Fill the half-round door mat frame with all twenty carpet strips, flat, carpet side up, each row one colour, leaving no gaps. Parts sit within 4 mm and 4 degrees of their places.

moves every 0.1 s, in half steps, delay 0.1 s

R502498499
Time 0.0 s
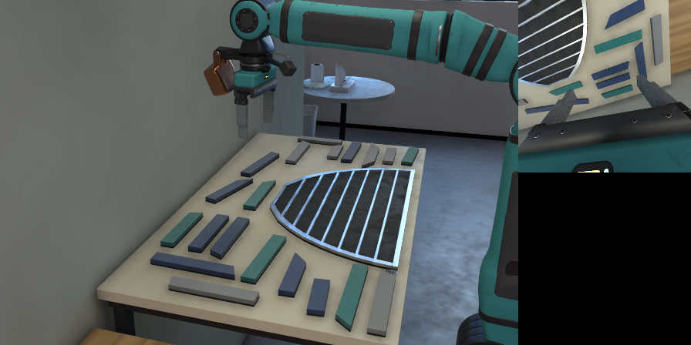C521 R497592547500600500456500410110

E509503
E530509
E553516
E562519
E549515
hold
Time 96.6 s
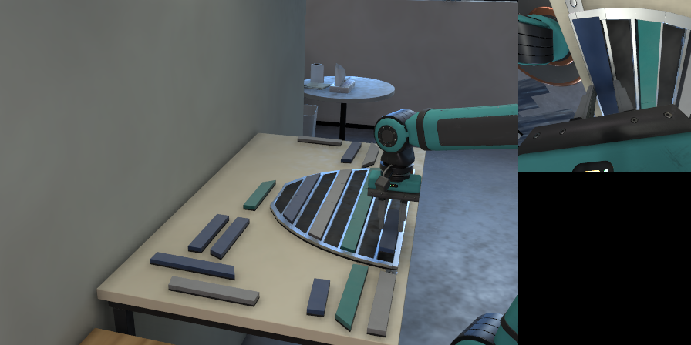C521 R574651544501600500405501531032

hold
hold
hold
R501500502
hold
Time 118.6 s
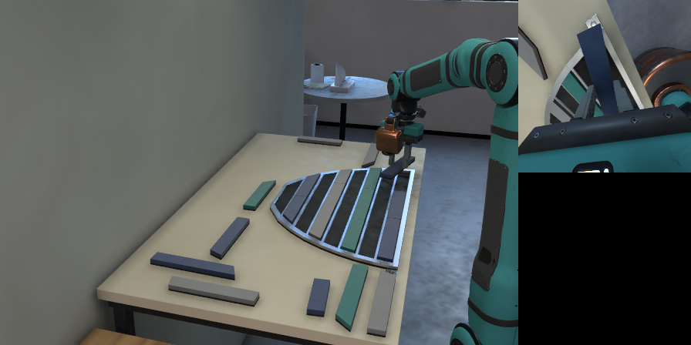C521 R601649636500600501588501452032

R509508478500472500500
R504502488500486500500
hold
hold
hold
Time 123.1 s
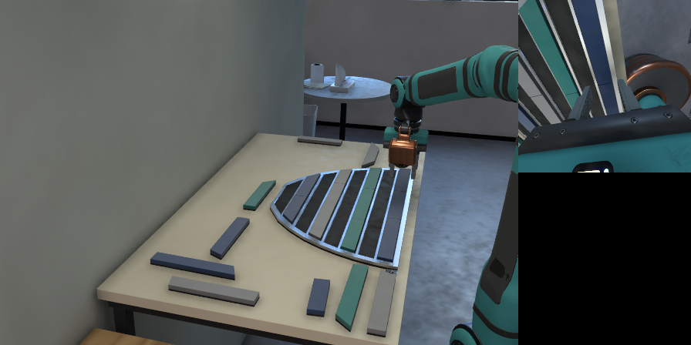C521 R594646606500600500595500469046

R455496346
R455498346
R456498348
R456500348
R458498354
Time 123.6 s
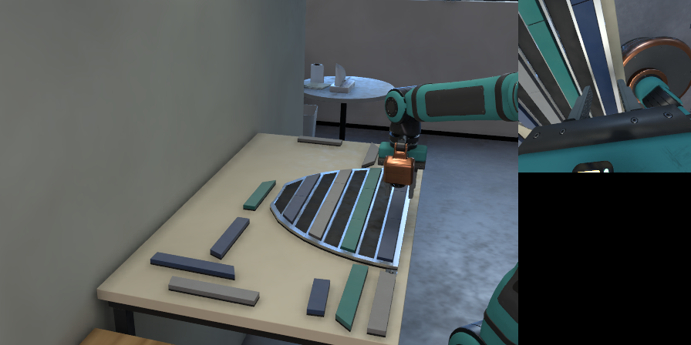C521 R583646569501600501595499468046

R461498363
R464498373
R466500385
R468500392
R468500399
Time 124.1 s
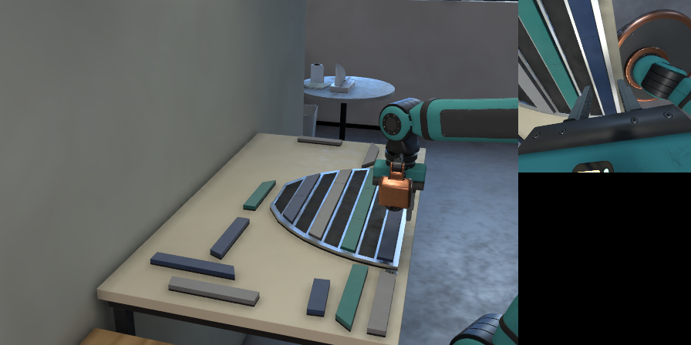C521 R575646543501600501595500468046

R470498403
R471498406
R472498410
R473500412
R473502412
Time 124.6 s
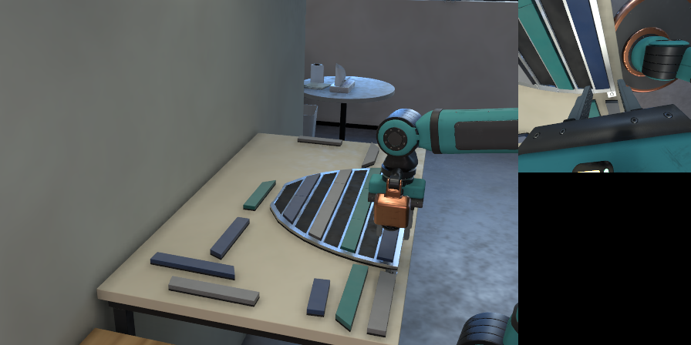C521 R569645522501600501595500468046

R473504412
R471504413
R470510411
R470514409
R472520408498498501500
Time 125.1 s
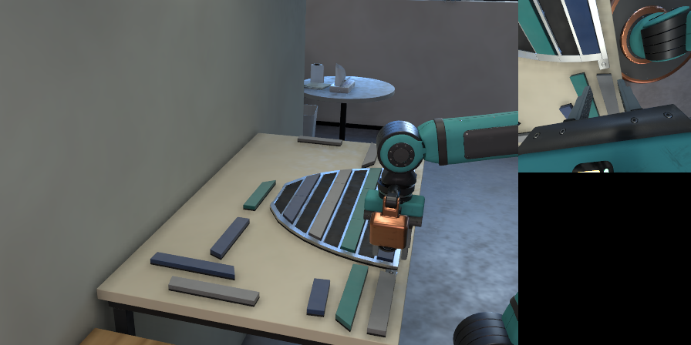C521 R563647502500600501595500469046

R473526412
R475534418
R480530437
R487522460
R494510481
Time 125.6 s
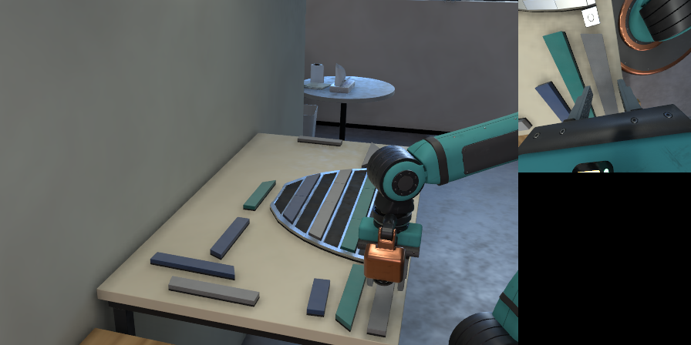C521 R558653485500600501595500469046

hold
hold
hold
hold
hold
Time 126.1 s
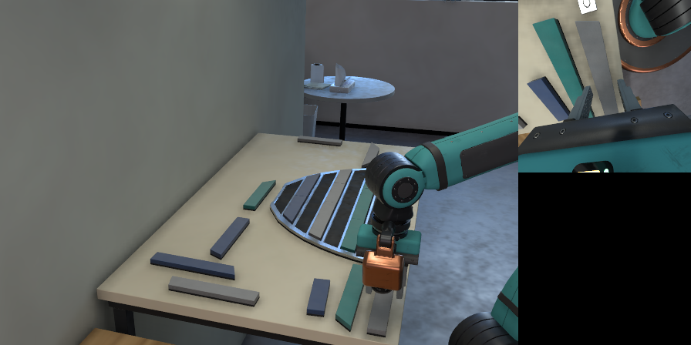C521 R558654484500600500595500469046

hold
hold
hold
R498502501
hold
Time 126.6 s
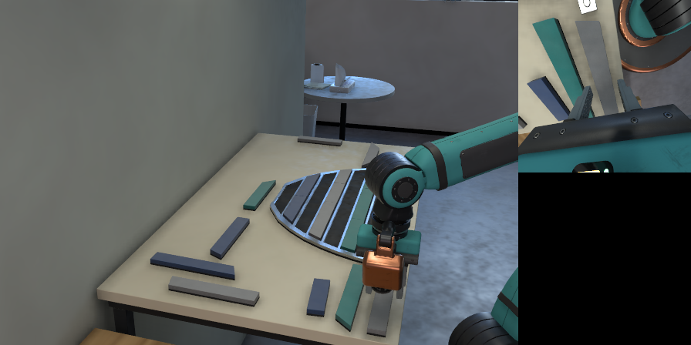C521 R558654484500600500595500469046

hold
hold
R500502500
R498506501
R498510501
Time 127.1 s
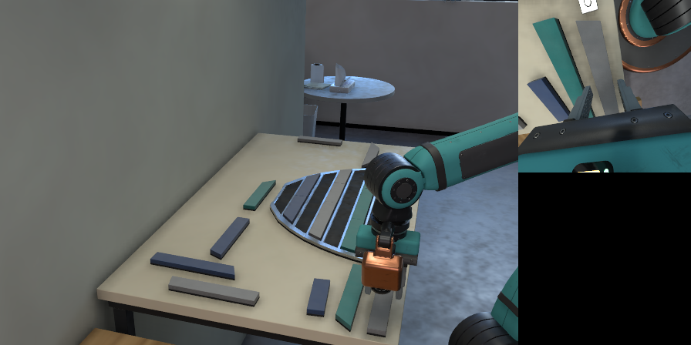C521 R557655484500600500595500469046

R500512500
R502512499
R502510499
R500508500
hold
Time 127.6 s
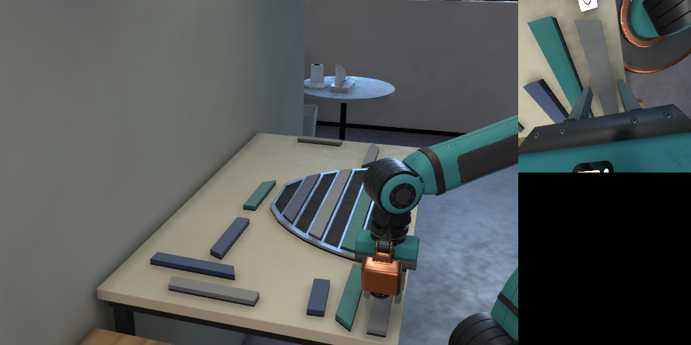C521 R557658484500600500595500469046

R499502498
hold
R499498498500500500460
R500498500500500500460
R500498500500500500460
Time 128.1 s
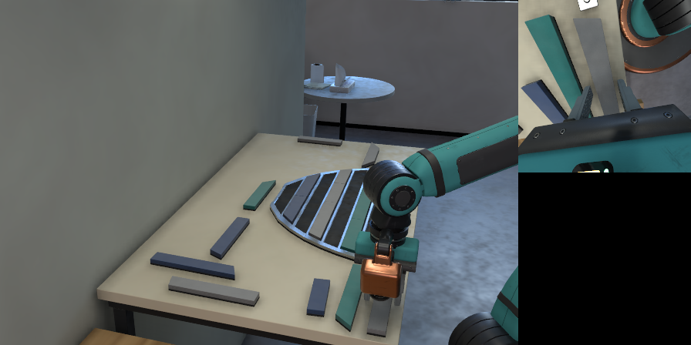C521 R557658484500600500595500469033

R502500499500500500490
R502498499500500500490
R502498499500500500490
hold
R499500498
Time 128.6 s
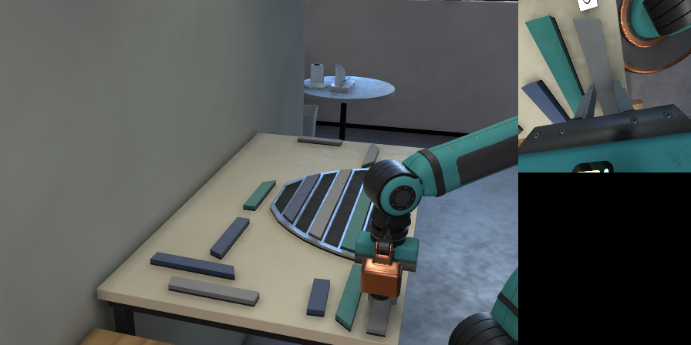C521 R557658484500600500595500469032

hold
hold
hold
hold
R500482500
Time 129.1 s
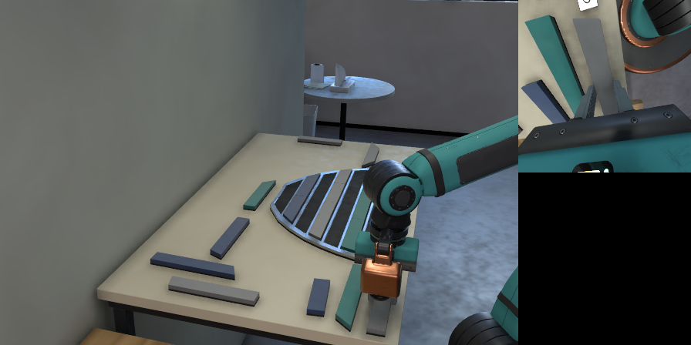C521 R557658484500600500595500469032

R501464502500504500500
R501452510500514500500
R503454522500532500500
R505462543500560500500
R507470560502584499500
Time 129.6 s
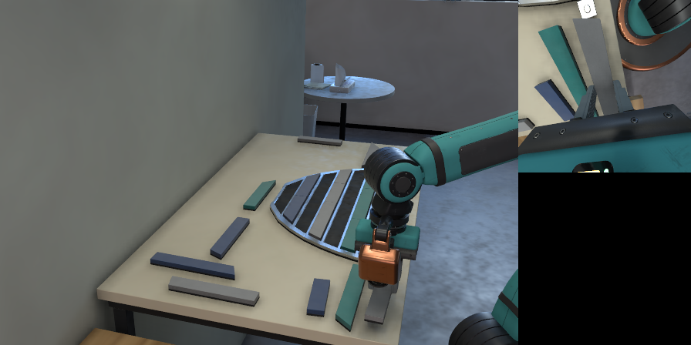C521 R557650487500600499591500458032

R510480574503602501500
R509486580503610500500
R509492582503614500500
R508496583503614499500
R509500583503614499500
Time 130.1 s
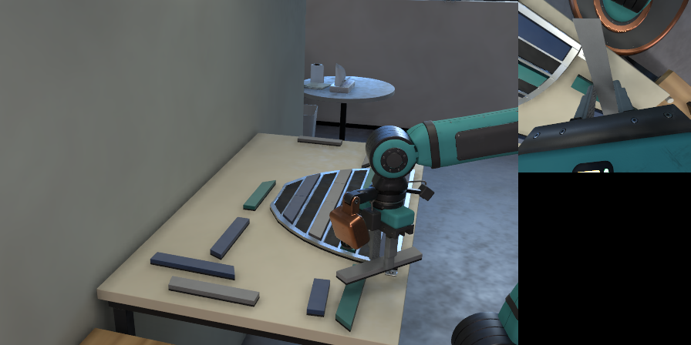C521 R559647503500600499533499406032

R508500582504614499500
R508500583504614498500
R509498583504614498500
R510500583502614499500
R510500582502614499500
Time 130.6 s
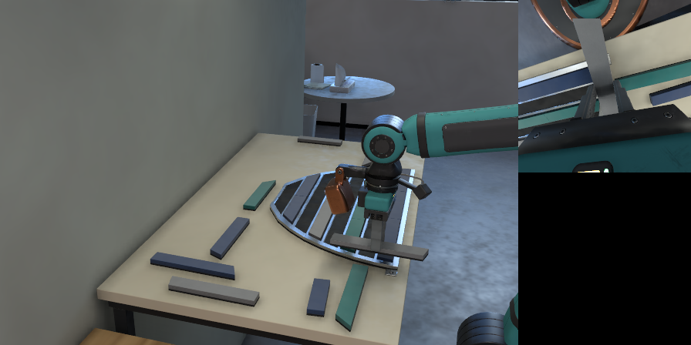C521 R561647522500600499447500415032

R510502583503612498500
R510502583503612497500
R510506580502610497500
R509510576501606498500
R507514565502590499500
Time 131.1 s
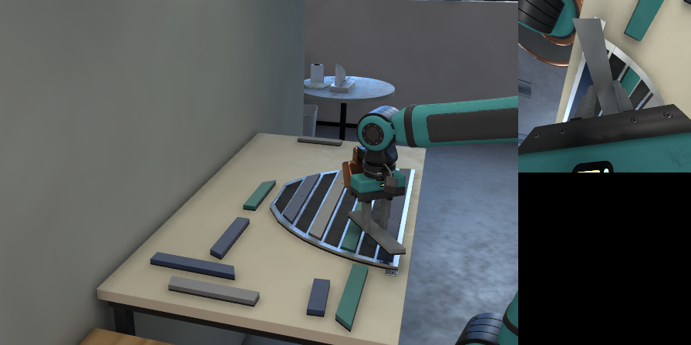C521 R563647540501600499401501485032

R507518553502572498500
R505514536502548498500
R504510522500530500500
R501504510
hold
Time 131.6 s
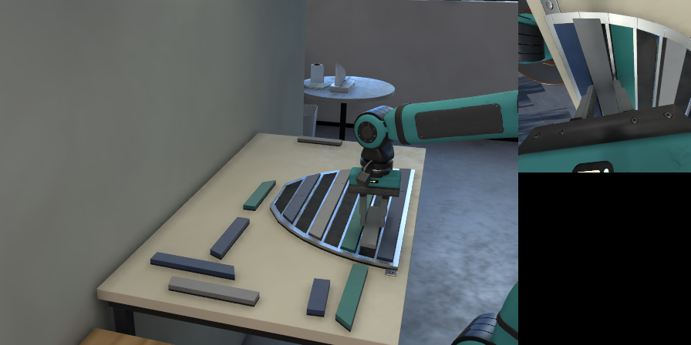C521 R564651549501600499405501530032

hold
hold
hold
hold
hold
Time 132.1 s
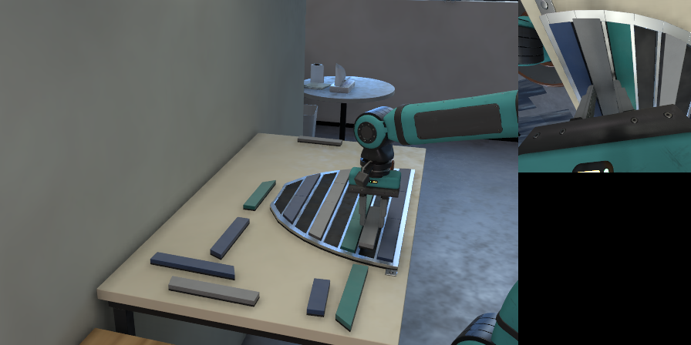C521 R564651550501600499405501530032

R503508497
R503516497
R503520497
R500518500
R500516500
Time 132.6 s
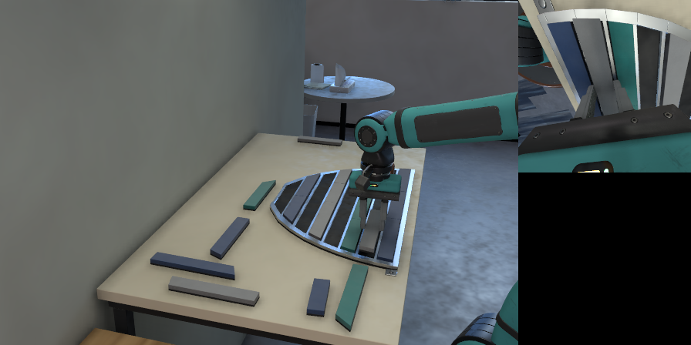C521 R564654549501600499405501530032

R500514500
R502510499
hold
R502502499
hold
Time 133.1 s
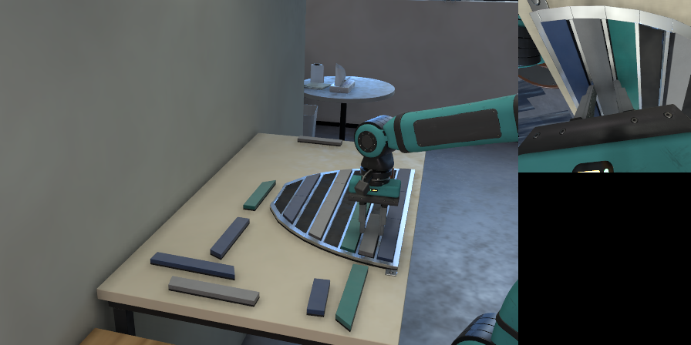C521 R564656549500600499405500530032

hold
hold
hold
R502498499500500500500
hold
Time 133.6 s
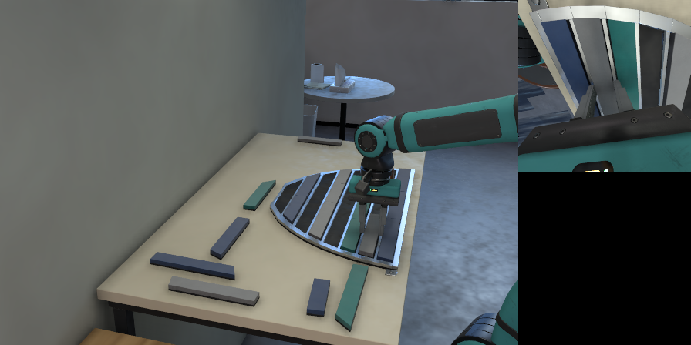C521 R564656549500600499405501530032

hold
hold
R500498500500500500515
R500498500500500500507
hold
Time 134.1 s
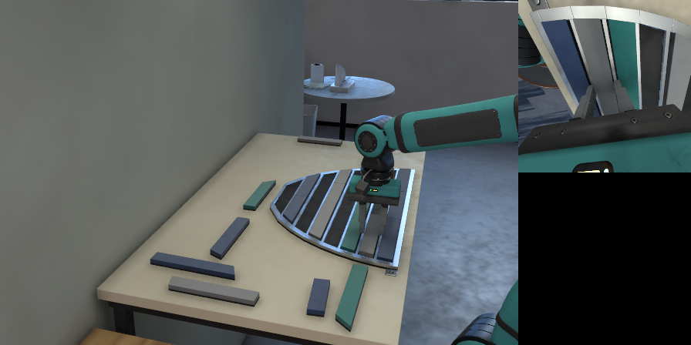C521 R564656549500600499405501530047

hold
R502494499
R502482499
R502468506500500500507
R501460523500494500500
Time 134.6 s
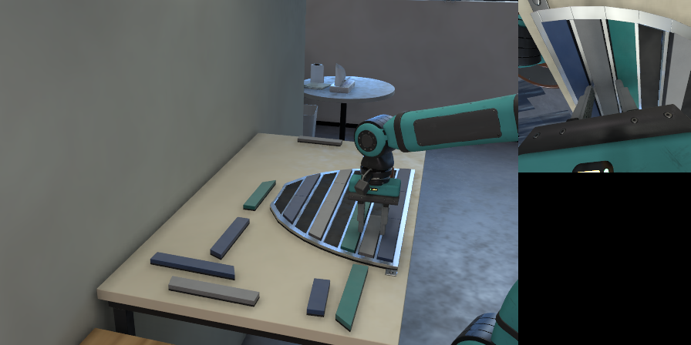C521 R564654549500600499405501530039

R498458553500488500500
R493466592500476500500
R492474625502470499500
R490484645502464500500
R493488652502462500500
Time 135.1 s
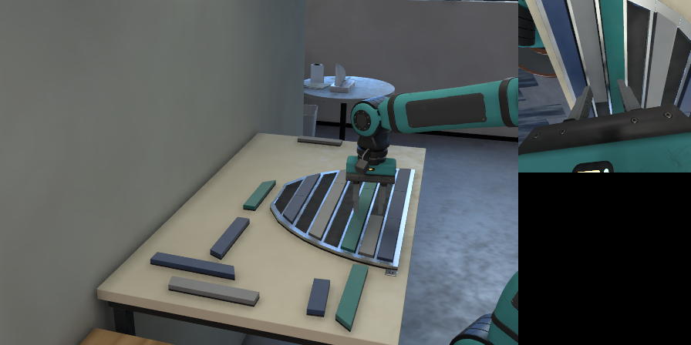C521 R563647567500600499401500516046

R491494655500462500500
R491498655502462500500
R492500654502462500500
R491498654502460500500
R492498654502460500500
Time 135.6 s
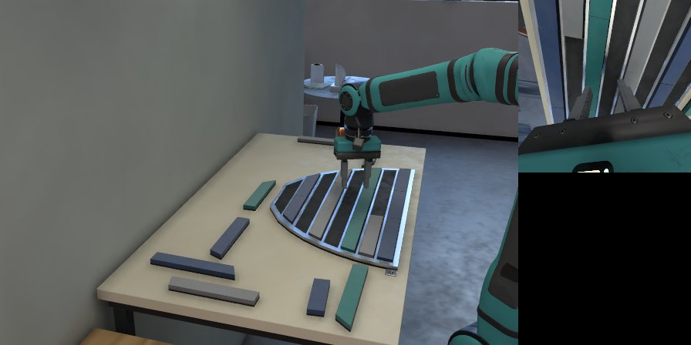C521 R561646601500600499401500487046

R491498655502462500500
R491500654502462500500
R490498653502462501500
R490498654502462501500
R489498652503462499500
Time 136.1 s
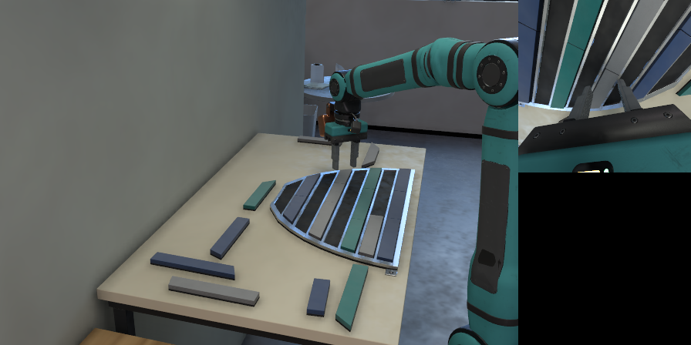C521 R559646636500600499409500458046

R489498651503462499500
R489498651502462501500
R488498653502462501500
R491498653502462501500
R490498651502460501500
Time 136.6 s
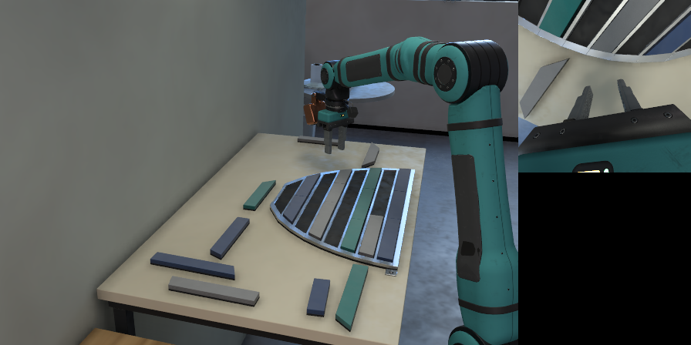C521 R556646674500600500428500431046

R491498652501460501500
R490500651501462499500
R491506650502464499500
R489516646502464499500
R492526636501466502500
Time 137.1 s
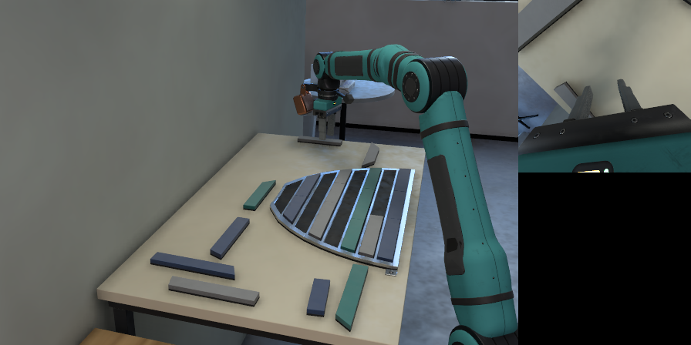C521 R554647705500600500448500414046

R493534614501470502500
R495534585501478502500
R496524552502486499500
R498514527
hold
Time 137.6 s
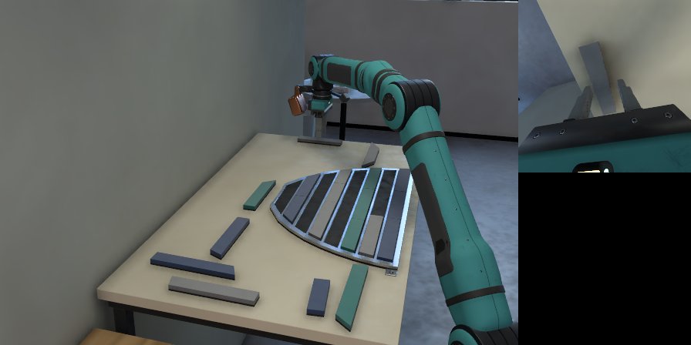C521 R553654726500600499465499406046

hold
hold
hold
hold
hold
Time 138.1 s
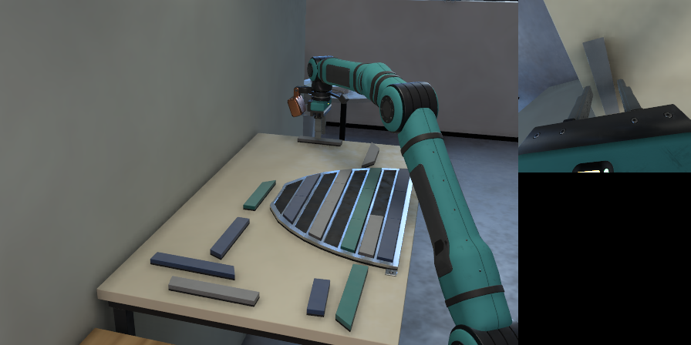C521 R552654727500600500466500406046

hold
hold
hold
R501494497
hold
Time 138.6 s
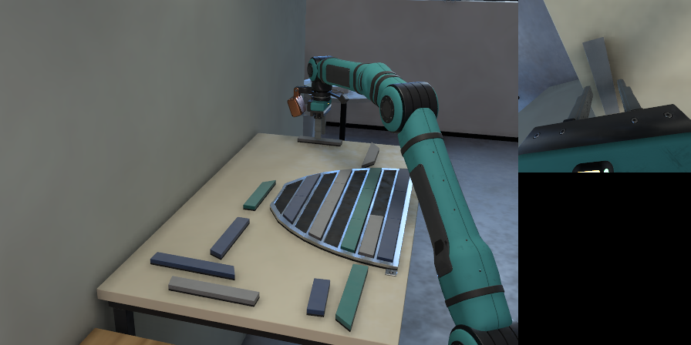C521 R552655727500600500466500406046

hold
hold
R501500497500498500500
R500504496
R501508496
